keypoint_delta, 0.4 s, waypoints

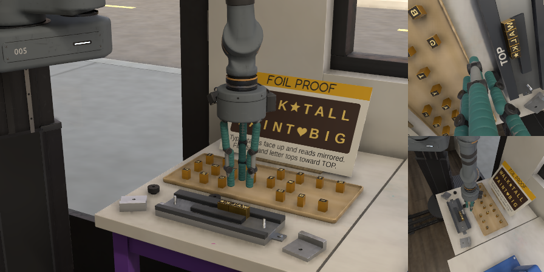R 74 527 1210, 0 100 -1, -17 -1 -99, 29. Camera 587, 0 34 94, 100 1 0

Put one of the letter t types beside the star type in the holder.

R546500556462500491538500510
